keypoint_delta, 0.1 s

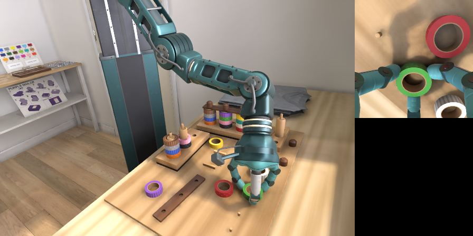R 143 411 396, 0 100 0, 24 0 97, 40, tips 0 -28 152, 25 14 152, -24 14 152. Base. Camera 436, -4 45 89, 100 10 0

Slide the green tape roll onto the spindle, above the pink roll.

R499496502503500515495500486t500508497i490494496m510494496 B500500500
